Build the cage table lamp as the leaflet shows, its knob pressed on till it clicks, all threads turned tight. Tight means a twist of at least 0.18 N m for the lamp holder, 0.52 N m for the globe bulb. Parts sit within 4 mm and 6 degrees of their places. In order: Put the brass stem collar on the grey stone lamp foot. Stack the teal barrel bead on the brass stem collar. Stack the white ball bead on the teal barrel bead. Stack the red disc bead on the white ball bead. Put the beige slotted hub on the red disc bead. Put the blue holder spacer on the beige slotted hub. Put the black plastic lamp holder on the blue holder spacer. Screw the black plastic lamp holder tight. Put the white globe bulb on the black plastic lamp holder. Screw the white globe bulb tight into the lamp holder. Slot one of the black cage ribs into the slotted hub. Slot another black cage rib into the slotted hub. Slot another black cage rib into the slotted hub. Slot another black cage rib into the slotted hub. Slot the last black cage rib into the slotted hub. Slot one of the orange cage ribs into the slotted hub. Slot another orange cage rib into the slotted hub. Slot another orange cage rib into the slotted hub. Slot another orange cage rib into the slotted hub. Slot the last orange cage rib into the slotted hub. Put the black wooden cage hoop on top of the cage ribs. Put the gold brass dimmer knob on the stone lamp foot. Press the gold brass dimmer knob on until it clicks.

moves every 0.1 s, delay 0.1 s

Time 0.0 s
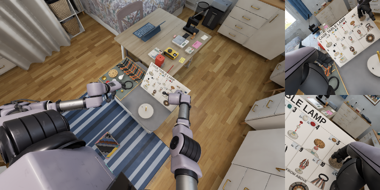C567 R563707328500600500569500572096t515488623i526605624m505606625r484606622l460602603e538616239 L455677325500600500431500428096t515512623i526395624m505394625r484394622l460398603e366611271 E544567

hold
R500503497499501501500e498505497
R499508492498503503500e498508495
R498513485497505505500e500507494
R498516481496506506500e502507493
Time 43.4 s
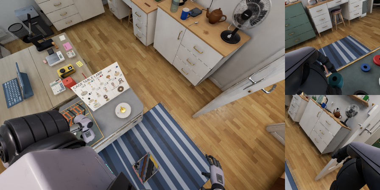C567 R611711214506597523538477590096t515488623i526606624m505606625r484606622l460602603e543638134 L393733253469594488444492582016t515475624i522432626m505455563r488458557l472461552e379622240 E544567

L531469530506474500500
L534472532505475499500
L534475532504476499500
L535476533504476499500
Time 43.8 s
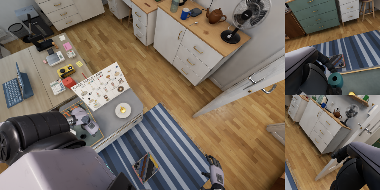C567 R611711214506597523538477590096t515488623i526606624m505606625r484606622l460602603e543638134 L406720266473595485419486556016t515475624i522432626m505455563r488457556l472460551e368609252 E544567

L535477534504476499500
L536479536503476499500
L536480536502476498500
L535481536502476498500
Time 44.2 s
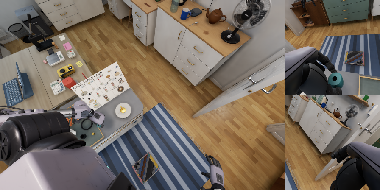C567 R611711214506597523538477590096t515488623i526606624m505606625r484606622l460602603e543638134 L422711280480596481404484524016t515475624i522432626m505455563r488457556l472460551e365601266 E544567

L534482536501476498500
L535483536501476497500
L536484537500474496500
L536485538499473495500
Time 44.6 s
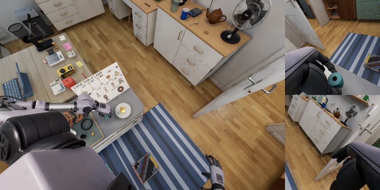C567 R611711214506597523538477590096t515488623i526606624m505606625r484606622l460602603e543638134 L437703295490597476401487489016t515475624i522432626m505455563r488457556l472460551e366598275 E544567

L535488538499471494500
L533494536498469494500
L528502531497471494500
L521510524498475494500
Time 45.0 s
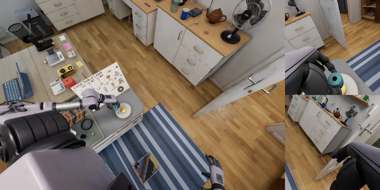C567 R611712214506597523538477590096t515488623i526606624m505606625r484606622l460602603e543638134 L452699311509596472414493449016t515475624i522432626m505455563r488457556l472460551e369606273 E544567

L513515515499482496500
L506517507499491498500
L502513503500497499500
L500506502
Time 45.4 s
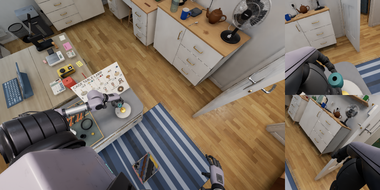C567 R611711214506597523538477590096t515488623i526606624m505606625r484606622l460602603e543638134 L457705316520594472426496432016t515475624i522432626m505455563r488457556l472460551e376620264 E544567

hold
hold
hold
L499502500
L499504499
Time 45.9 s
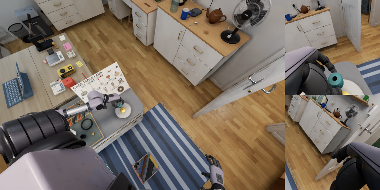C567 R611711214506597523538477590096t515488623i526606624m505606625r484606622l460602603e543638134 L457705316520594473427496432016t515475624i522432626m505455563r488457556l472460551e377621263 E544567

L499505500
L499505500
L500505500
L500505500
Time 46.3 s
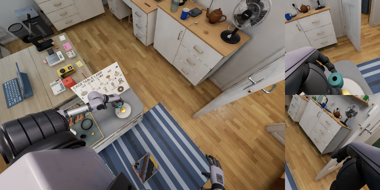C567 R611711214506597523538477590096t515488623i526606624m505606625r484606622l460602603e543638134 L456708316520594473427496432016t515475624i522432626m505455563r488457556l472460551e378622262 E544567

L500505500
L500505500
L500505500
hold
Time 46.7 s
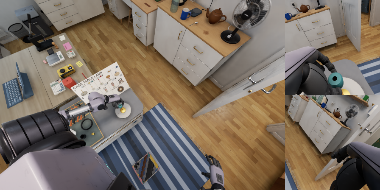C567 R611711214506597523538477590096t515488623i526606624m505606625r484606622l460602603e543638134 L457710316520594473427496432016t515475624i522432626m505455563r488457556l472460551e380624261 E544567

hold
L499508500
L499518500
L500526499
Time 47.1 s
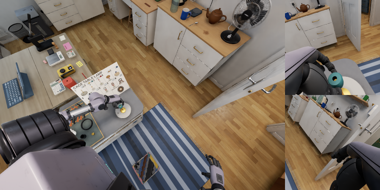C567 R611712214506597523538477590096t515488623i526606624m505606625r484606622l460602603e543638134 L457712316520594473427496432016t515475624i522432626m505455563r488457556l472460551e381626261 E544567

L500531499
L499533500
L499533500
L500531500
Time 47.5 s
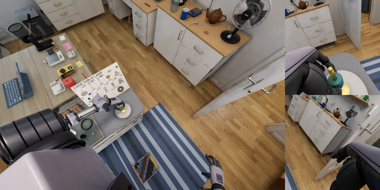C567 R611711214506597523538477590096t515488623i526606624m505606625r484606622l460602603e543638134 L456726316520594473427496432016t515475624i522432626m505455563r488457556l472460551e389633259 E544567

L500526499
L499518500
L499510500
hold
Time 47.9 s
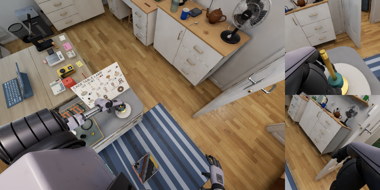C567 R611711214506597523538477590096t515488623i526606624m505606625r484606622l460602603e543638134 L457735316520594473427496432016t515475624i522432626m505455563r488457556l472460551e396638259 E544567

L500502500
hold
hold
Lt501490498i499511497
Lt501497499i500504499
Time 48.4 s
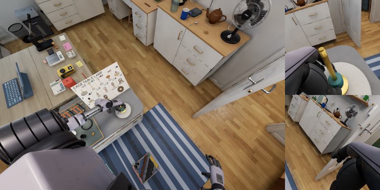C567 R611711214506597523538477590096t515488623i526606624m505606625r484606622l460602603e543638134 L457736316520594473427496432016t515475624i522432626m505455563r488457556l472460551e397639259 E544567

L499499500t500501500i500499500
hold
Lt500501500
L500500500t500501500i500499500
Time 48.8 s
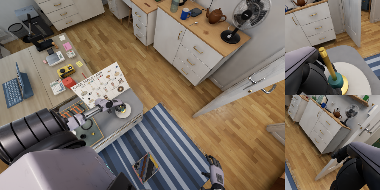C567 R611711214506597523538477590096t515488623i526606624m505606625r484606622l460602603e543638134 L456736316520594473427496432019t515476624i523430626m505455563r488457556l472460551e397639259 E544567

Lt500503500i500498500
Lt500505500i500495500m500501503r500501503l500501502
Lm500501507r500501505l501502505
Li500498500m500502507r500501505l501502507
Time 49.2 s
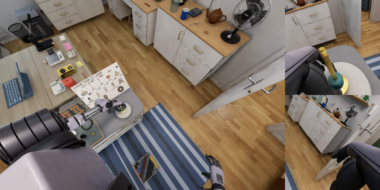C567 R611711214506597523538477590096t515488623i526606624m505606625r484606622l460602603e543638134 L456736316520594473427496432022t515479624i523427626m505456564r488457556l472460551e397639259 E544567

Lm500500506r500501506
Lm500500505r500501505l500500504
Lr500501504l500500502
hold
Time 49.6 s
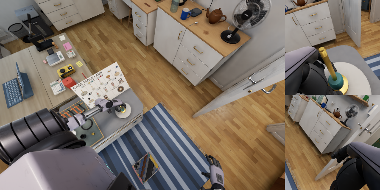C567 R611711214506597523538477590096t515488623i526606624m505606625r484606622l460602603e543638134 L456736316520594473427496432026t515481624i523425626m505457572r489459564l473462558e397639259 E544567

Lr500501501
hold
L500499500
L498491502
L494481505t500501500i500499499
L486473508501503502500t500505500i500496499
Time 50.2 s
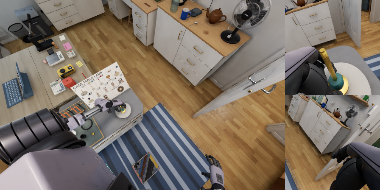C567 R611711214506597523538477590096t515488623i526606624m505606625r484606622l460602603e543638134 L456735317520594473427496432026t515481624i523425626m505457574r489460566l473462559e396638259 E544567

L478470508501507504500i500495500
L468473501502515506500
L460479491503522507500
L458486480503526507500
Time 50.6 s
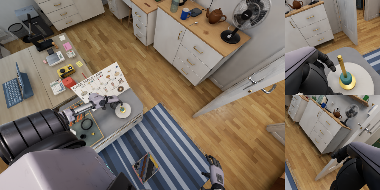C567 R611711214506597523538477590096t515488623i526606624m505606625r484606622l460602603e543638134 L447723319511596473420493441032t515486624i523421626m505457574r489460566l473462559e383627265 E544567

L458491472502529507500
L460494466501530506500
L461496464500530505500
L462499462499529504500
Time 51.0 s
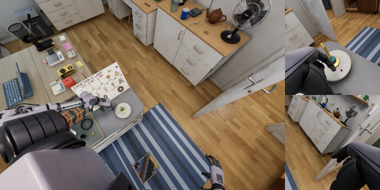C567 R611711214505597523538477590096t515488623i526606624m505606625r484606622l460602603e543638134 L428718308491597477404486477033t515486624i523420626m505457574r489460566l473462559e371611272 E544567

L463500461498529503500
L464501459498529502500
L463502460497529502500
L463503459496528501500
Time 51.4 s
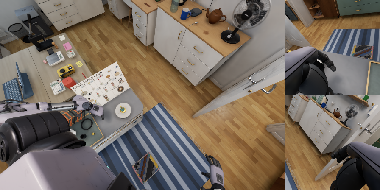C567 R611711214506597523538477590096t515488623i526606624m505606625r484606622l460602603e543638134 L412718292478596483404481519033t515486624i523420626m505457574r489460566l473462559e367602272 E544567

L464503459495528501500
L464504460495528501500
L464506460495528501500
L464507460495528501500
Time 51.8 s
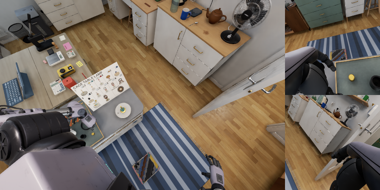C567 R611711214506597523538477590096t515488623i526606624m505606625r484606622l460602603e543638134 L396719274471595488421483558033t515486624i523420626m505457574r489460566l473462559e365601265 E544567

L463509460494529500500
L463512461494530500500
L464514464494530501500
L467518468494529501500
